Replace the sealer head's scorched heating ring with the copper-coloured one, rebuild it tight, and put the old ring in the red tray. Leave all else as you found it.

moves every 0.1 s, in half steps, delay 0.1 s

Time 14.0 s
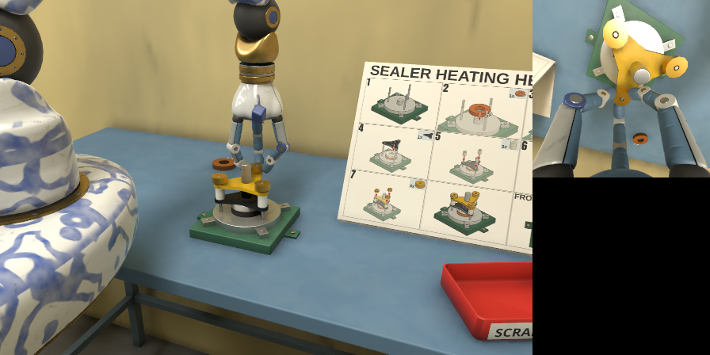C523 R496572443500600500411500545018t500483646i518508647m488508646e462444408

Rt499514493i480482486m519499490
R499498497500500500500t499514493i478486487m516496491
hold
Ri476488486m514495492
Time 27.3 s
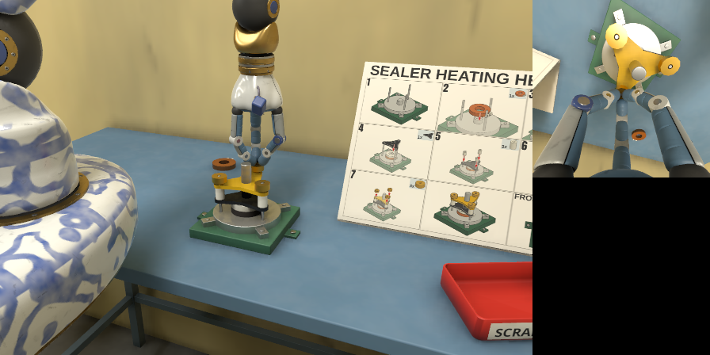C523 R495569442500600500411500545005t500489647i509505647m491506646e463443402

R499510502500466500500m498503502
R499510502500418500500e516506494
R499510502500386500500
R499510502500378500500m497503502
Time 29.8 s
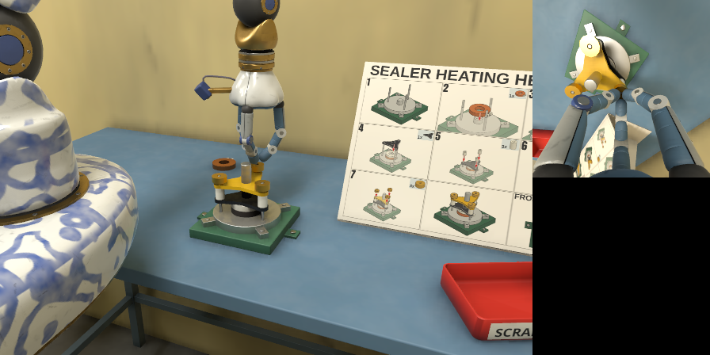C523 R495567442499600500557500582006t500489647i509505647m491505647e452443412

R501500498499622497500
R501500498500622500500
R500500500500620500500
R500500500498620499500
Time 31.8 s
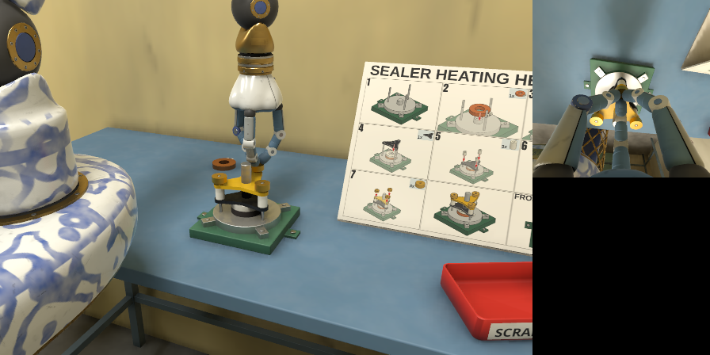C523 R495569442500600500586500448005t500490646i509505646m490505646e445446421

R500508500500376500500
R500508500502374501500
R502508501502374501500m501501501
R502508501500374500500t500498501
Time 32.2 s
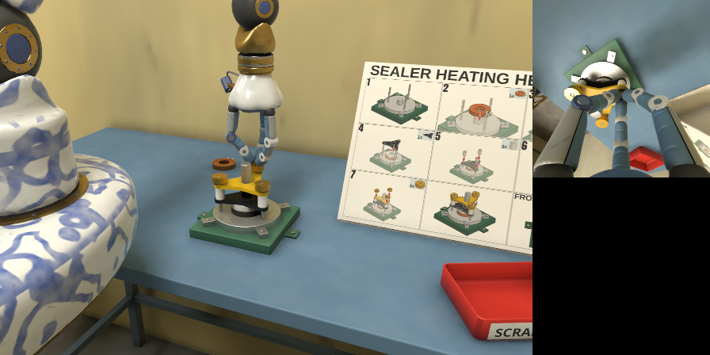C523 R495569442500600500594500535005t500490646i509505646m491505646e451444414

R502508501500376500500i503500501
R501510503501374503500
R499510502501376503500m500502501
R499508502502374501500i502501502
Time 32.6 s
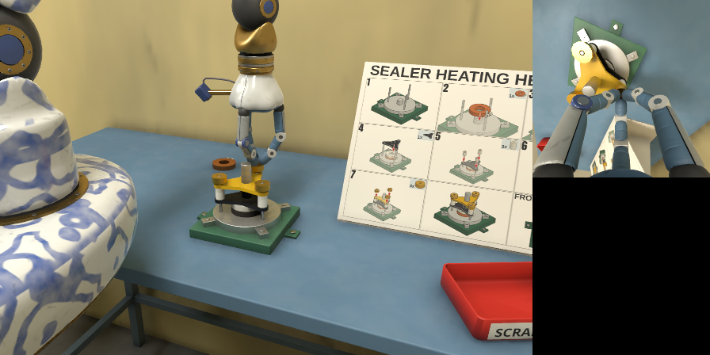C523 R495568442500600500542500591005t500489647i509505646m491505646e455443410

R499508502502374501500m499502501
R499510502502376501500m499503501
R499510502500376500500e525504485
R499510502500376500500i502502501e525506485
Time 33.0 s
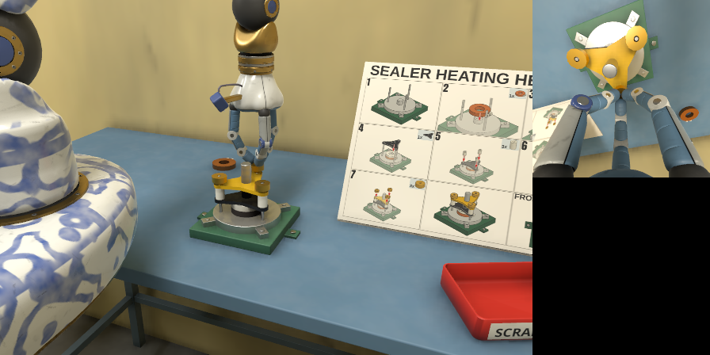C523 R495568442500600500445500584005t500489647i509505647m491504646e461442404

R499510502501406503500i503502501e521506488
R499510502501456503500e513506495
R499508502500486500500m499504502
hold
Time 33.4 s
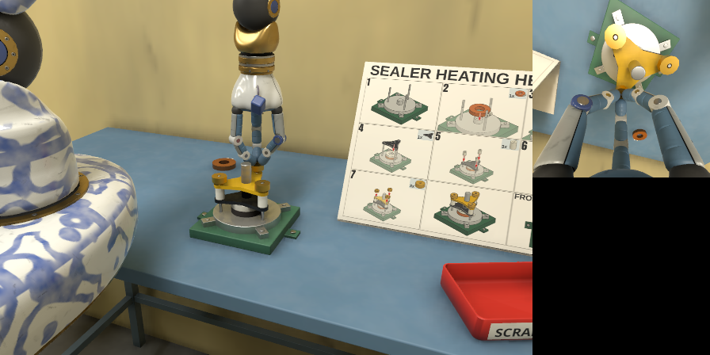C523 R495568442500600500411500545005t500489646i509505646m491505646e463443402

Ri502502502
Rm499504501
R499510502500464500500
R499510502501414503500
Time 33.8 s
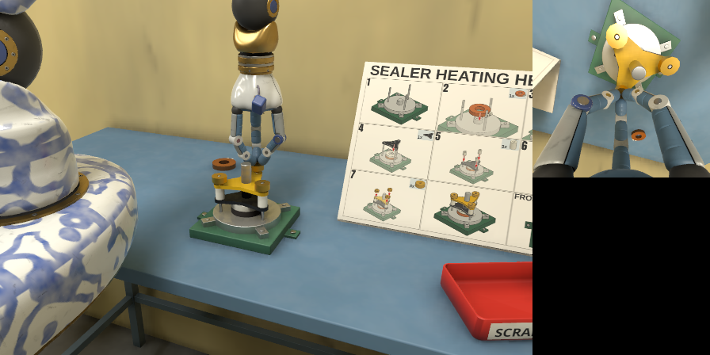C523 R495568442500600500409500542005t500489647i510505647m491505646e464443402

R499508502501384503500i502503502
R499508502502378501500m498503502
R499508502500410500500
R499508502500458500500
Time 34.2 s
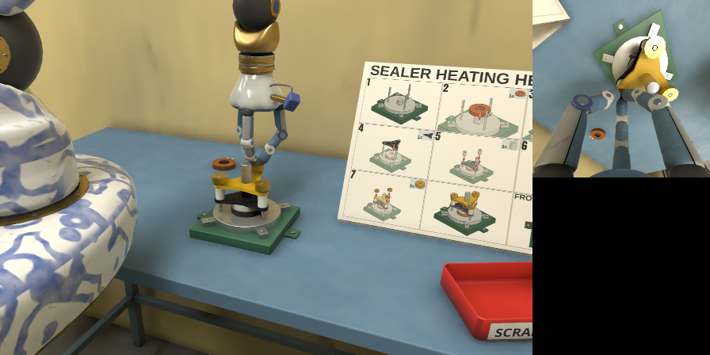C523 R495568442500600500406500466005t500489647i509505647m491506647e469444397

hold
hold
R499500502i503503501m497502501
R499492502500506500500
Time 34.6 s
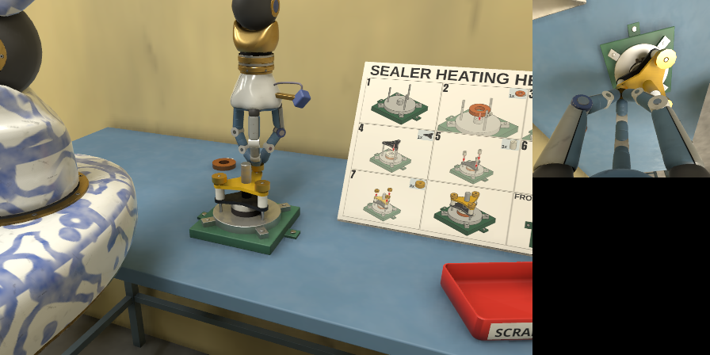C523 R495568442500600500409500458006t500489647i510506647m491507647e469444397

R500490500500548500500
R500494500500594500500t500501500i499499500m500499500
R500498500500616500500i498498499m501498499
R502500501500620500500
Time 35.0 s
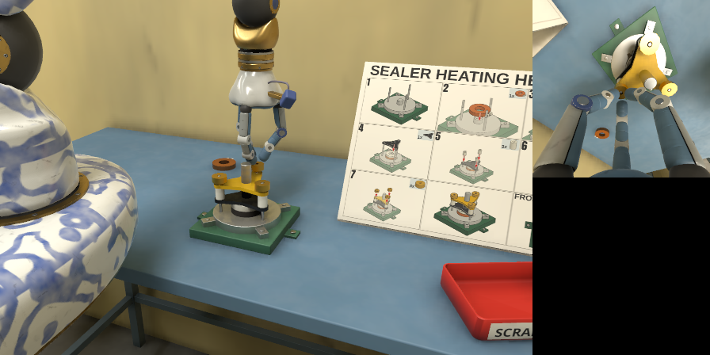C523 R495567442500600500401500514009t500489647i511507648m489507647e465442399

R500500500498622499500
R500500500498620499500m501499500
R500500500498622499500i499499500
R500500500498620499500
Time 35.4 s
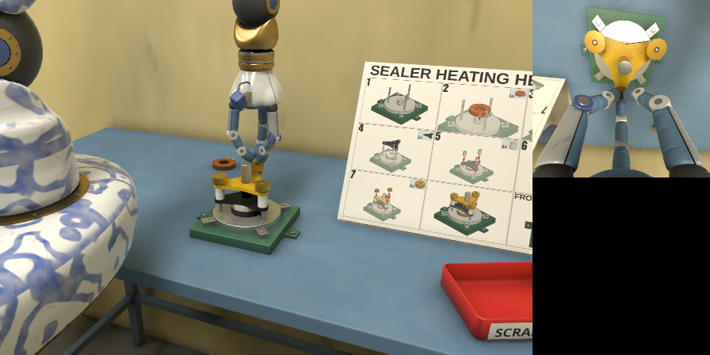C523 R495567442500600500449500586007t500489647i510506647m490506647e460442404

R500500500498620499500
R500500500500620500500
R500500500500620500500
R500500500498622499500
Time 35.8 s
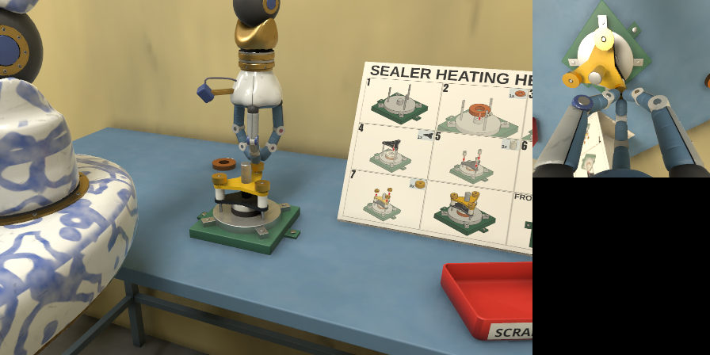C523 R495567442499600500536500593006t500489647i509505647m491506647e456442408

R500500500498620499500
R500500500498622499500
R501500498499620497500e471506529
R500500500499622497500
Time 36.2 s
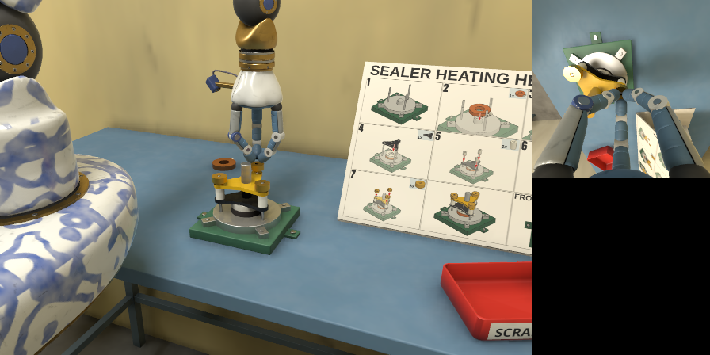C523 R495567442500600500595500531006t500489647i509505647m491506647e450443414

R498500499500622500500
R501500498500620500500
R500500500498620499500
R500500500498620499500
